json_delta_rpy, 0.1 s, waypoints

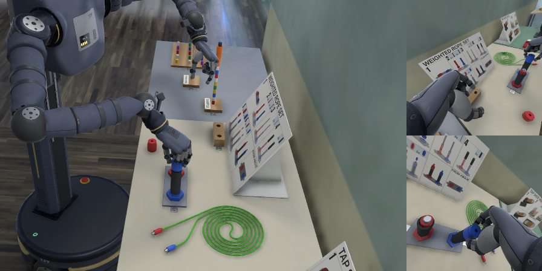R 557 -209 155, 0 1 -100, 99 13 0, 20, tips 15 23 124, 15 70 126, 7 45 63, -10 42 56, -22 42 51. L 481 181 243, -8 -47 -88, -99 17 -1, 32, tips 14 -14 124, 15 -79 126, 6 -43 74, -10 -40 66, -22 -39 60. Base. Camera 930 -1209 1024, -23 78 -58, 93 34 9

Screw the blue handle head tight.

{"right": {"position": {"x": -1.0, "y": 0.1, "z": -0.9}, "rotation": {"roll": -0.3, "pitch": 0.1, "yaw": 0.4}, "grip": 0.28, "thumb": {"thumb_x": -0.1, "thumb_y": -4.6, "thumb_z": 0.0}, "index": {"index_x": 0.0, "index_y": 6.4, "index_z": -1.0}, "middle": {"middle_x": 0.0, "middle_y": -1.7, "middle_z": 7.4}, "ring": {"ring_x": 0.0, "ring_y": -1.2, "ring_z": 5.7}, "little": {"little_x": 0.0, "little_y": -1.1, "little_z": 3.1}}, "left": {"position": {"x": 0.3, "y": -0.3, "z": 0.1}, "thumb": {"thumb_x": 0.1, "thumb_y": 0.0, "thumb_z": 0.0}, "index": {"index_x": 0.0, "index_y": 0.4, "index_z": 0.0}, "middle": {"middle_x": 0.0, "middle_y": -0.8, "middle_z": -0.8}, "ring": {"ring_x": 0.0, "ring_y": -0.2, "ring_z": -0.4}, "little": {"little_x": -0.3, "little_y": -1.0, "little_z": -1.3}}, "base": {"forward": -0.2, "left": 0.0, "turn_left": 0.0}}
